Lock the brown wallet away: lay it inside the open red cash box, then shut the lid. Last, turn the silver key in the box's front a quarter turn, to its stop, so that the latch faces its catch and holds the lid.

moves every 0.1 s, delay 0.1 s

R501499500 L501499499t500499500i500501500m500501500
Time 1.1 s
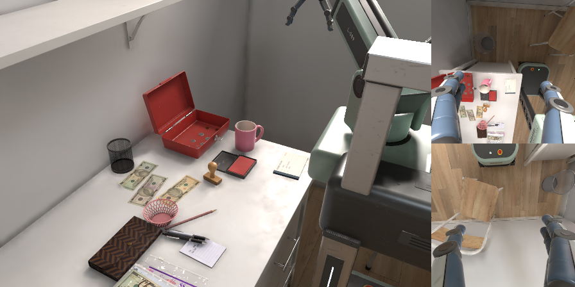C534 R699624565500600500414500550126t500425646i512574647m488574647e695568540 L581596580500600500586500450126t500575645i512426647m488426647e584545558

L495502499500502501500t500495500i500505500m500505500
L485506497499506501500
R500499499 L470513495498511502500i500503500m500503500
L456519493497516503500t500493502i500505501m500505501
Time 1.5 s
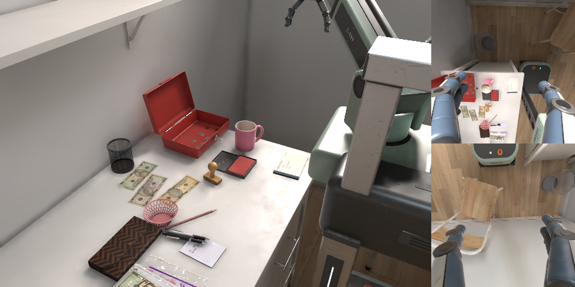C534 R699624565500600500414500550126t500425646i512574647m488574647e695568540 L578597580499600499584500446123t500571646i512431647m488431647e583546557

L446524491496520505500t500499500i500501500m500501500
L440527489495523505500t500493502i500506502m500506502
L438528487494524505500t500502500i500499500m500499500
L437529484493524504500t500502499i500499499m500499499
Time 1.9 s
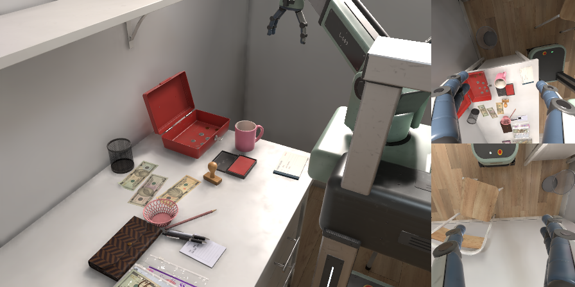C534 R699624565500600500414500550126t500425646i512574647m488574647e695567540 L558606577494600495569501427115t500566647i512434648m488434648e571553557

L438529480493524504500
L439528477492525503500
L440528473491525502500
L442527471490525501500
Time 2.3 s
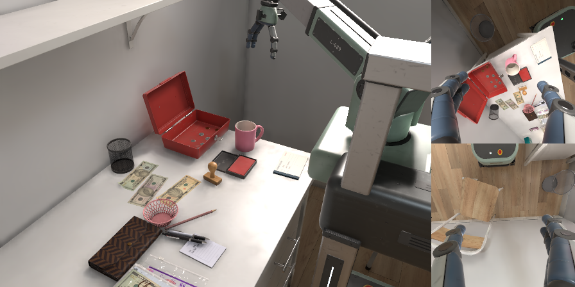C534 R699624565500600500414500550126t500425646i512574647m488574647e695567540 L536617570488599489544495410119t500569646i512432646m488432646e556562555

L443527468490525501500
L445527466489525500500
L446527463489525499500
L448527460488525498500
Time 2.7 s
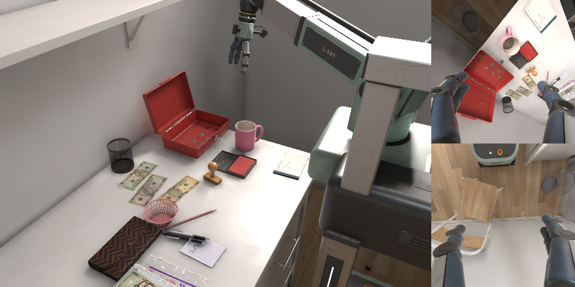C534 R699624565500600500413500550126t500425646i512574647m488574647e695567540 L515627559483597481515483403120t500569646i512432646m488432646e541571550

L450527457488525497500
L452526455487525496500
L454526453487525495500
L456526451487525494500
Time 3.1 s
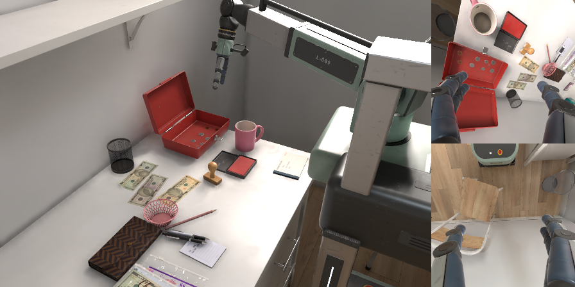C534 R699624565500600500414500550126t500425646i512574647m488574647e695567540 L497637544480594472485469406120t500569646i512432646m488432646e527580543

L458526449486524493500
L460526447486524491500
L463526445486525490500
L466525443486525489500
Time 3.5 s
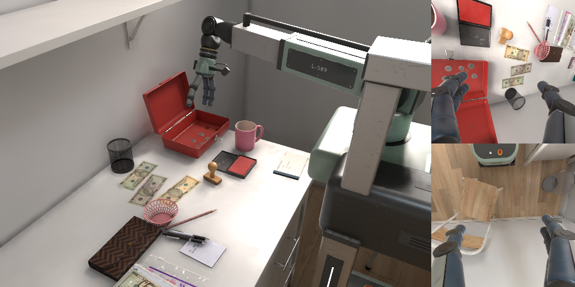C534 R699624565500600500414500550126t500425646i512574647m488574647e695567540 L481646525480591463455458421120t500569646i512432646m488432646e514590533

L469525441486525488500
L471525440486524487500
L473525439486524485500
L476525438486524484500
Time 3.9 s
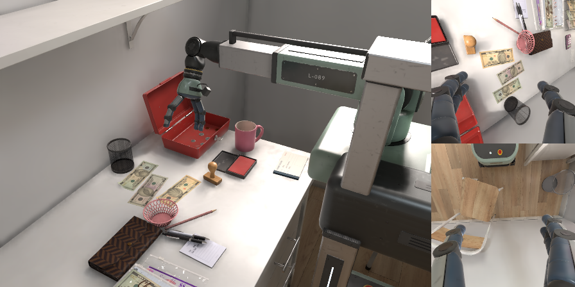C534 R699624565500600500413500550126t500425646i512574647m488574647e695567540 L470656505481587454428456447120t500569646i512432646m488432646e504600520

L479525437486524483500
L482525436486524482500
L485525435487524481500
L488525435487524479500
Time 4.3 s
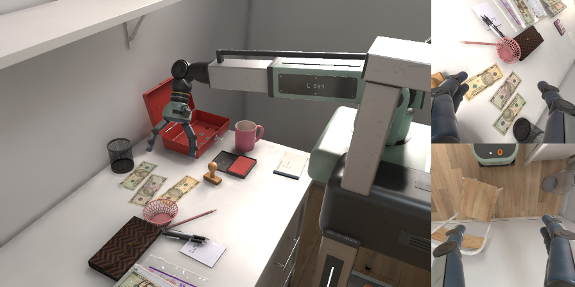C534 R699624565500600500414500550126t500425646i512574647m488574647e695567540 L462665482484582445408467478120t500569646i512432646m488432646e495610507

L490523437488523479500
L492522440489521480500
L494519450491518484500
L496513462493513488500
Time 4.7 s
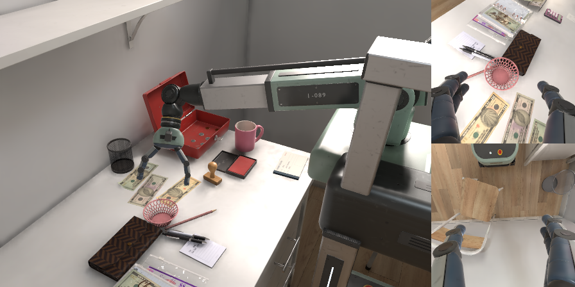C534 R699624565500600500414500550126t500425646i512574647m488574647e695567540 L458673462487577438401488505120t500569646i512432646m488432646e489620492

L498507477495508492500
hold
L501500497
hold
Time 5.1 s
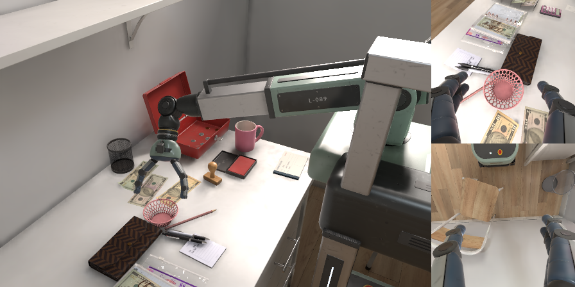C534 R699624565500600500414500550126t500425646i512574647m488574647e695567540 L457677452489574434402501517120t500569646i512432646m488432646e487625486

hold
L501499500
hold
hold
L501498500
hold
hold
L501498500
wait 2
L501506499t500496500i500502500m500502500
L500514497t500492502i500506502m500506502
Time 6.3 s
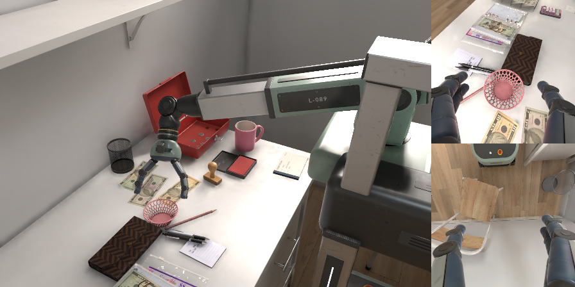C534 R699624565500600500414500550126t500425646i512574647m488574647e695567540 L457677452489574434402500517120t500569646i512432646m488432646e487625486

L499523495t500496500i500504500m500504500
L499527494t500492502i500507502m500507502
L499530494t500500499i500501499m500501499
L499530494t500494501i500505501m500505501
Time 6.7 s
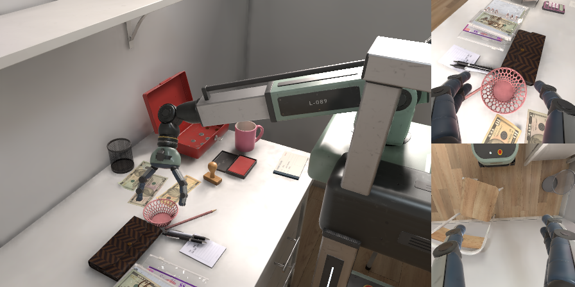C534 R699624565500600500414500550126t500425646i512574647m488574647e695567540 L456684450489574434401500517108t500563646i512437647m488437647e486631484

L499525495t500503499i500498499m500498499
L499519496t500503499
L500511498
hold
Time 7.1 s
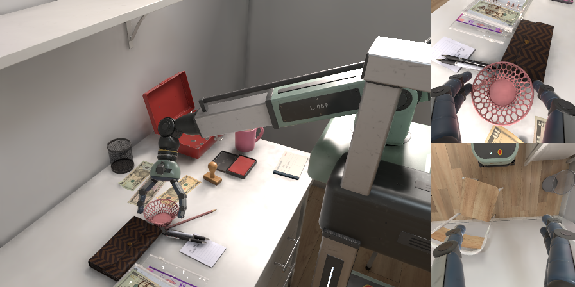C534 R699624565500600500414500550126t500425646i512574647m488574647e695567540 L456693449489574434401500517104t500561647i512439647m488439647e485639483

hold
Lt500494500i500506500m500506500
Li500510500m500510500
Li500505500m500505500
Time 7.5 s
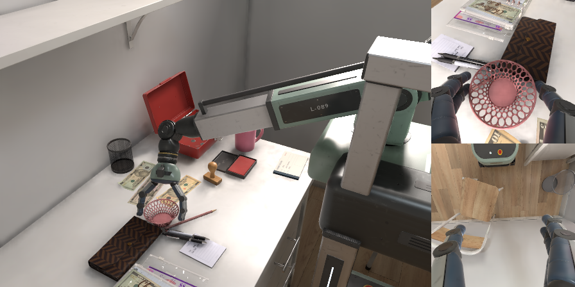C534 R699624565500600500413500550126t500425646i512574647m488574647e695567540 L456695448489574434401500517105t500562646i512440647m488440647e485640483

Li500505500m500505500
hold
Lt500499500i500503500m500503500
Lt500497500
Lt500496500i500501500
Lt500492501i500507501m500507501
Lt500483501i500515501m500514501
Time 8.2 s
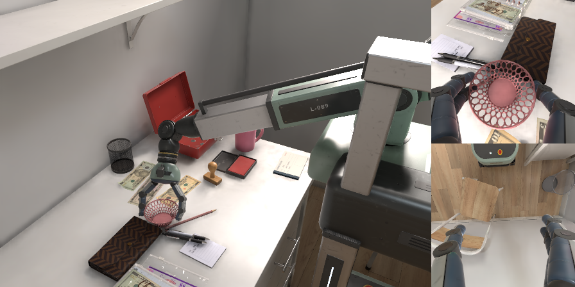C534 R699624565500600500414500550126t500425646i512574647m488574647e695567540 L456695448489574434401500517093t500556646i512445646m488447647e485640483

L501498501t500481500i500519500m500516500
L500495505t500485500i500517500m500510500
L499492511t500488500i500514500m500507500
L497492519t500492500i500510500m500502500
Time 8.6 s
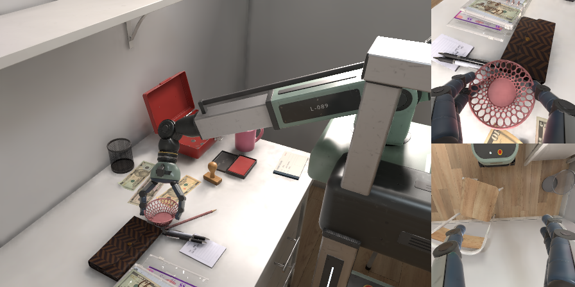C534 R699624565500600500414500550126t500425646i512574647m488574647e695567540 L455694449489574434402500517087t500554646i512447647m488453647e485640483

L496495525t500494500i500508500m500501500
L496501523t500496500i500506500m500499500
L498506517t500498500i500505500
Lt500499500i500502500
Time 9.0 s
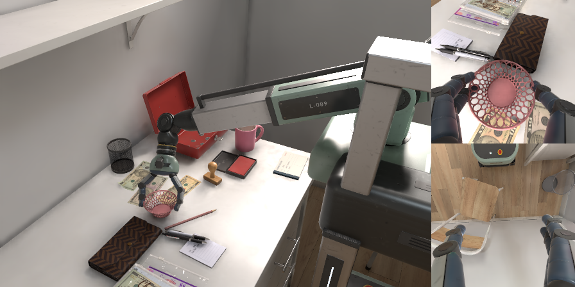C534 R699624565500600500413500550126t500425646i512574647m488574647e695567540 L454693457489574434401500517089t500555645i512446646m488451647e484639490

Lt500501500i500499500
Lt500502500i500497500m500498500
Lt500504500i500495500m500495500
Lt500511500i500488500m500484500
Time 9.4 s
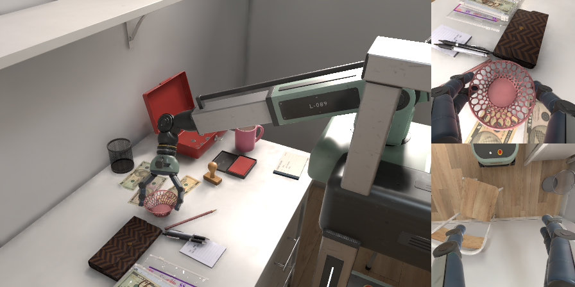C534 R699624565500600500413500550126t500425646i512574647m488574647e695567540 L454695458489574434401500517093t500557645i512444646m488450647e483641491

Lt500510500i500491500
Lt500505500i500496500m500490499
hold
hold
hold
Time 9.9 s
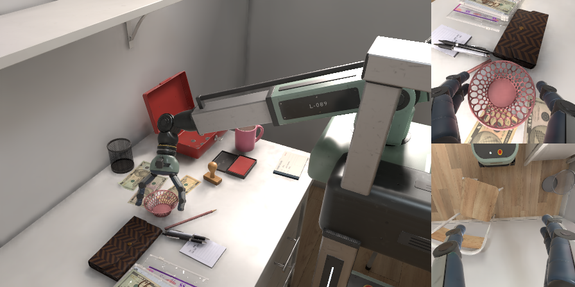C534 R699624565500600500413500550126t500425646i512574647m488574647e695567540 L454695458489574434401500517112t500566645i512436646m488436646e483641491

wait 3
L498491496t500504500i500496500m500496500
L495484491500501500500t500503500i500497500m500497500
L494483487499503500500
L494487486497506500500
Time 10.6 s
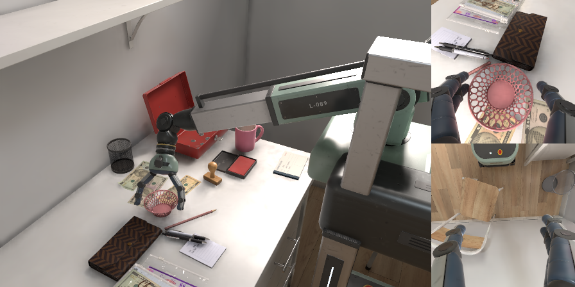C534 R698624565500600500413500550126t500425646i512574647m488574647e695567540 L453693457489574434402500517118t500568645i512433646m488433646e483639490

L494494484494509501500
L493498482491512501500
L493502480489514501500
L493503480489516500500
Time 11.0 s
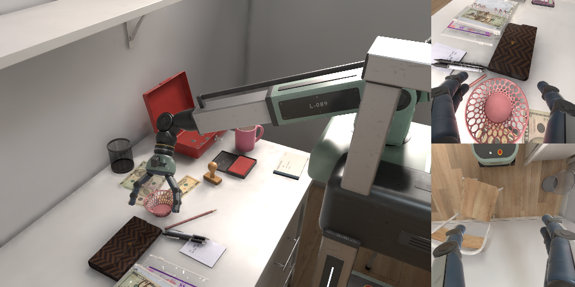C534 R699624565500600500414500550126t500425646i512574647m488574647e695567540 L450690452482570431404501527118t500569645i512433646m488433646e484638487

L493503480489516500500
L493502480490515501500
L495502484491513501500
L496501488493510501500
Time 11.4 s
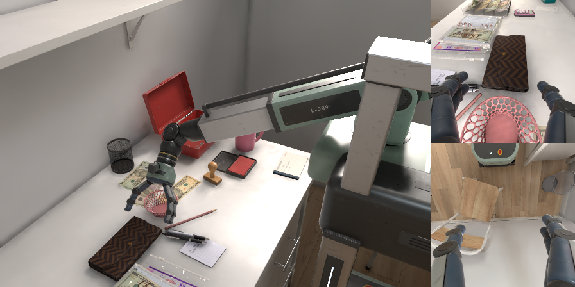C534 R699624565500600500413500550126t500425646i512574647m488574647e695567540 L447691444468561427410506544118t500569645i512433646m488433646e489644483

L499500493
hold
hold
hold
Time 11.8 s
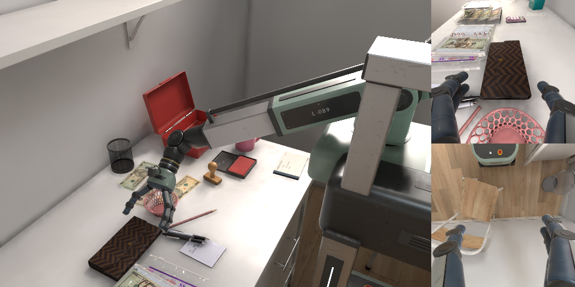C534 R699624565500600500414500550126t500425646i512574647m488574647e695567540 L446691441461556427414508551118t500569645i512433646m488433646e491647480

L499506498500498500500t500497500i500502500m500502500
L498513496499497500500
L497518495499496501500
L498517496499496501500
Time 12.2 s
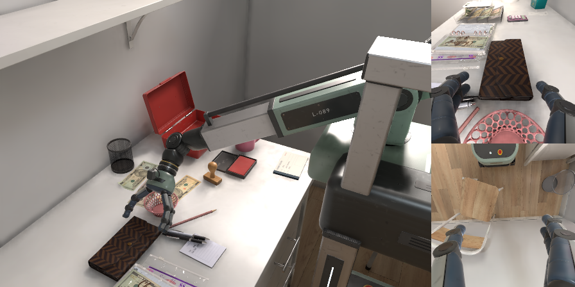C534 R699624565500600500413500550126t500425646i512574647m488574647e695567540 L445694440463555425413508549114t500566645i512435646m488434646e490649480

L499511497
hold
hold
Lt500495500i500506500m500507500
